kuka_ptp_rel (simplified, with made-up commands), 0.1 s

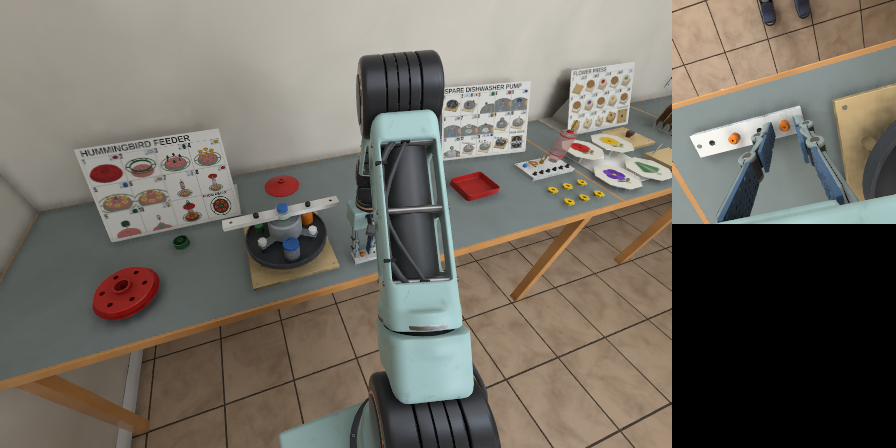R joints 13 46 -6 100 7 35 -23, 515 -146 43, -1 0 -100, -1 100 0, 31. Torso joints 438. Base. Camera -3 110 727, 67 -22 -71, -31 -95 0

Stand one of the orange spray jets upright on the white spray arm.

PTP_REL {A1 0.14, A2 0.30, A3 0.06, A4 -0.03, A5 0.02, A6 -0.28, A7 -0.11}
